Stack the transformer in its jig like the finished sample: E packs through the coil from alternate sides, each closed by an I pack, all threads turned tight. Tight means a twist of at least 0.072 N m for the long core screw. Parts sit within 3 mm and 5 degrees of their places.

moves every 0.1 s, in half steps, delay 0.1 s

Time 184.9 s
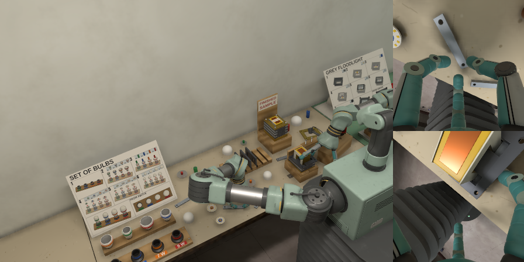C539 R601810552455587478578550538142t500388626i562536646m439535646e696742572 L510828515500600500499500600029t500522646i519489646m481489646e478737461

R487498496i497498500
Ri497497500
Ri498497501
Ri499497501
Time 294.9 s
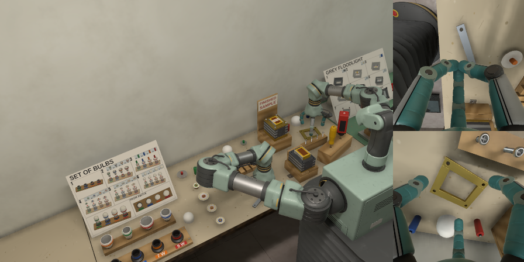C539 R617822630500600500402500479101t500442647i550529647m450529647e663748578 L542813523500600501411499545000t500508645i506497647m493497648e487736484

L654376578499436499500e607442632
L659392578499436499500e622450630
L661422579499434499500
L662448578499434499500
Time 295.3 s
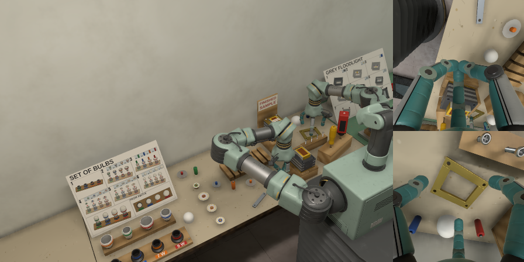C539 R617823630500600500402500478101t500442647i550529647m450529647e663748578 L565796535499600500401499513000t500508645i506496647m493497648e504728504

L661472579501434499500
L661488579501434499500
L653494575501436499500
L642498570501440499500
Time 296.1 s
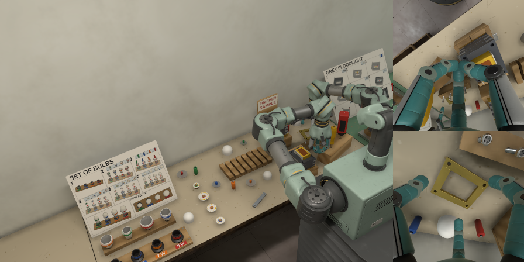C539 R617823630500600500402500479101t500442647i550529647m450529647e663748578 L605797556500600499410499457000t500508645i506496647m493497648e542732526

L509532502t500498499
hold
L500508497
Lt500498500
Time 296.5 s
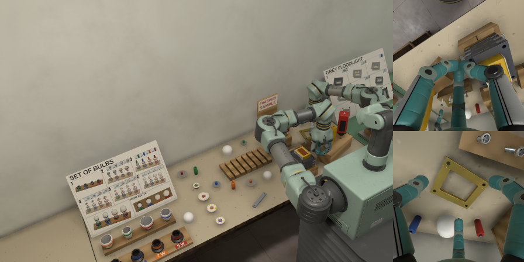C539 R617823630500600500402500479101t500442647i550529647m450529647e663748578 L606800556500600500410500456000t500508645i506496647m493496648e543735526

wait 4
L498496496
L497496494
hold
hold
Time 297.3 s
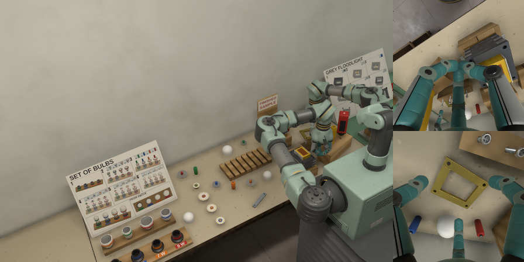C539 R617823630500600500402500479101t500442647i550529647m450529647e663748578 L606800556500600500410500457000t500507646i506496647m493496648e542735526

hold
L498488496
L497480494t500501500i498501498m502501498
L487478491500504500500t500508500i507496499m494496499
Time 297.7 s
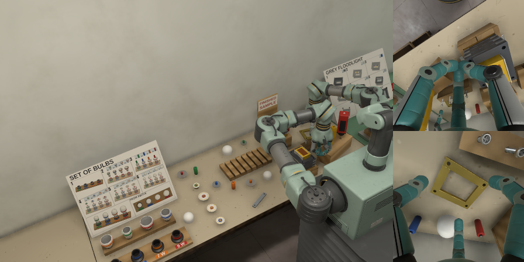C539 R617823630500600500402500479101t500442647i550529647m450529647e663748578 L606799556500600500410500457000t500508646i507496647m493496648e542735526

L471482482500510500500t500515501i514492500m486492500
L439488466500524500500t500515501i515491501m485491500
L408494449500538500500t500509501i510494501
L381496435500548500500m495497500
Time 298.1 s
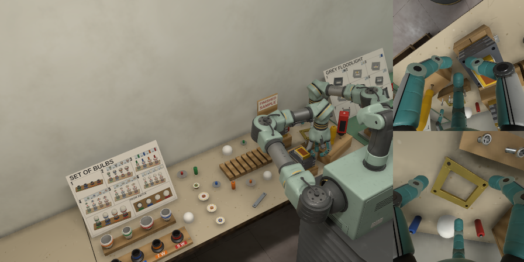C539 R617823630500600500402500479101t500442647i550529647m450529647e663748578 L599797552500600500406500465031t500523646i520488647m480488647e535733524

L365498425500556500500m499499500
L356498420500558500500m501500500
L353498417500562500500i499501500m501501500
L353502417500562500500
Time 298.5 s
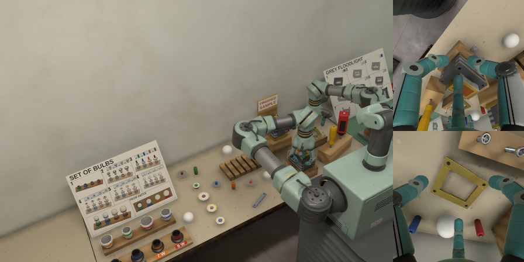C539 R617823630500600500402500479101t500442647i550529647m450529647e663748578 L578797542500600500400500494033t500524647i521487647m479487647e515730513

L353512417500562500500t500499500m501501500
L355536416500562500500
L353562417499560501500
L353590417499560501500
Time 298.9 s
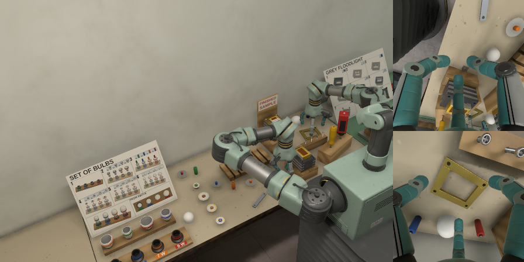C539 R617823630500600500402500479101t500442647i550529647m450529647e663748578 L556801530501600500403500526031t500523647i520488647m480488647e496731495

L359610420499558501500
L378618429500552500500e431554388
L402616441500542500500
L436596460501528501500
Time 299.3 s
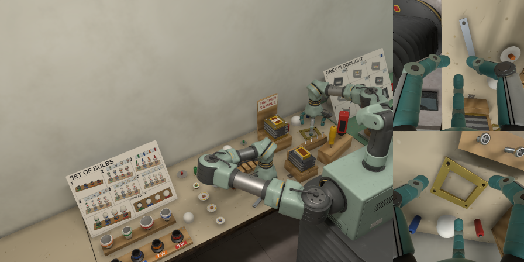C539 R617823630500600500402500479101t500442647i550529647m450529647e663749578 L536818519501600500414501552031t500523647i520488647m480488647e484738477

L465570476501516501500
L485540489
hold
hold
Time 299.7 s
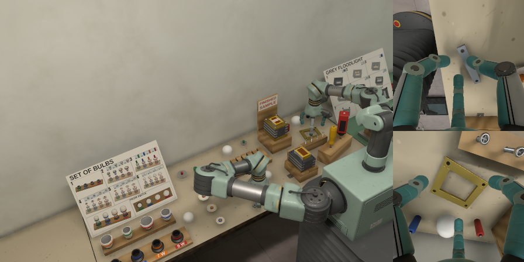C539 R617823630500600500402500479101t500442647i550529647m450529647e663749578 L532827516500600500418500558031t500523647i520488647m480488647e482743474

hold
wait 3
L503498500
hold
L503498500
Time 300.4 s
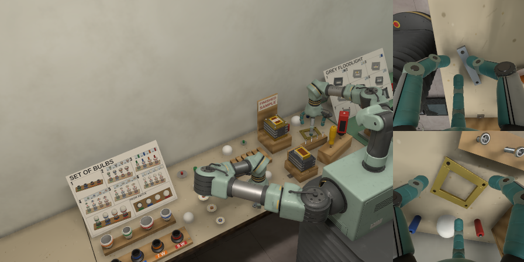C539 R617823630500600500402500479101t500442647i550529647m450529647e663749578 L532828517500600500418500558031t500523647i520488647m480488647e482743474

hold
hold
L497506503500508500500
L493514505499514501500
L492526506499516501500
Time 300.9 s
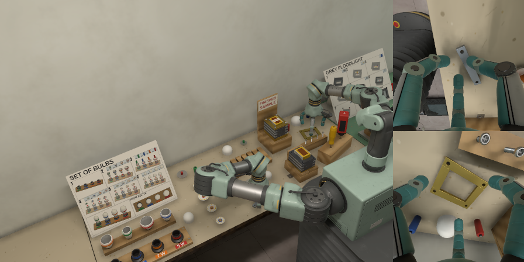C539 R617823630500600500402500479101t500442647i550529647m450529647e663749578 L531829517500600500421500561031t500523647i520488647m480488647e482744474

L493532505
L497526503
hold
L501504499501502499500
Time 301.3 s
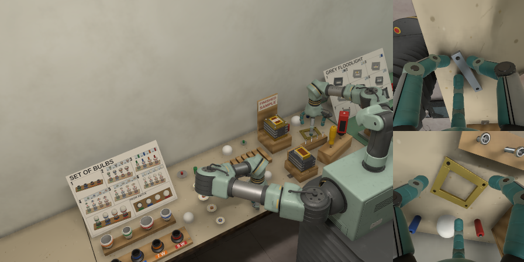C539 R617823630500600500402500479101t500442647i550529647m450529647e663749578 L531833518500600500423500564030t500523647i520488647m480488647e482746475

L500502497
Li499500500
L500502497500500500500
Lt500495500i496502500m504502500
Li495503500m505503500
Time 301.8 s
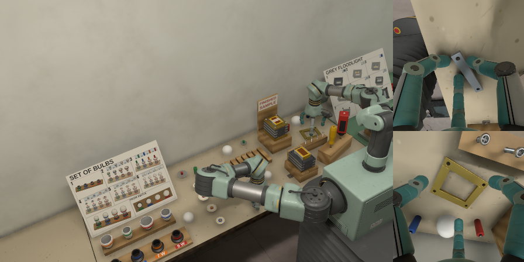C539 R617823630500600500402500479101t500442647i550529647m450529647e663749578 L531833518500600500423500564030t500523647i520488647m480489647e482746475

Lt500494500
Lt500499500i495503500m505503500
Li495503499m501500499
Li494504499
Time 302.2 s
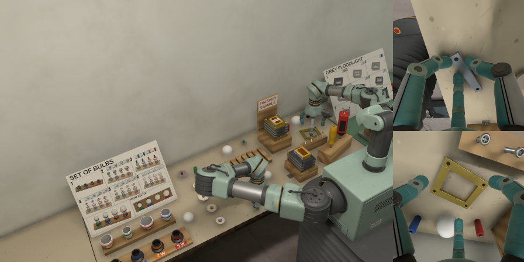C539 R617823630500600500402500479101t500442647i550529647m450529647e663749578 L531833518500600500423500564021t500520647i515491647m485490646e482746475

Li494504499
Lm499500500
Li495504499
Li494504499
hold
Li494504499
Li494504499
Li494505499
Li494505499
Li493505499
Lt500491496i490507494m507504497
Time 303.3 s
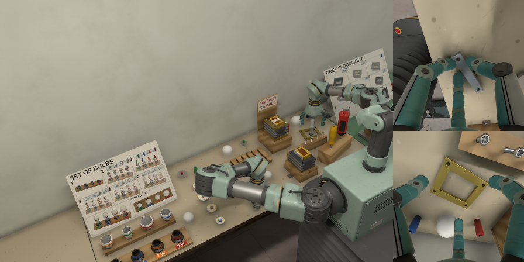C539 R617822630500600500402500479101t500442647i550529647m450529647e663749578 L531832517500600499423500564019t500521648i510493649m484491646e482746475

Lt500479490i476515482m521513487
Lt500469481i466521466m532519474
Lt500468479i468523465m530519473
Li470523467
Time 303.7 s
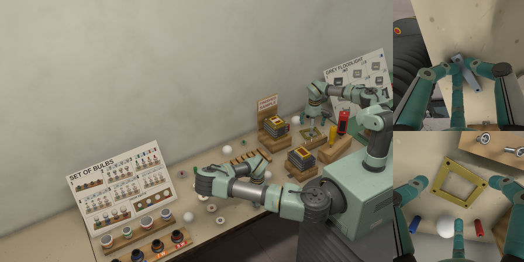C539 R617823630500600500402500479101t500442647i550529647m450529647e663749578 L531833518500600500423500564008t500517646i502493645m492493643e482746475

L501502499t500470481m528519474
Lt500476485i471521468m527517475
Lt500475484
hold
